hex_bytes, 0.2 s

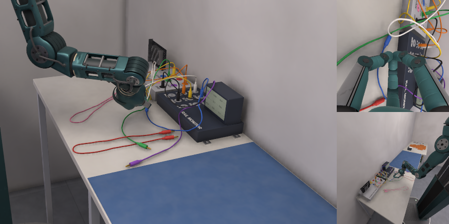R -45 618 1290, 33 59 74, 85 -53 4, 0, tips 0 -8 153, 6 4 154, -7 4 154. Base. Camera 677, 3 45 89, 100 -6 0

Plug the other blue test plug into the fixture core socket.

8237FC85084B8247E0FFF800800800800800800800800800800800800
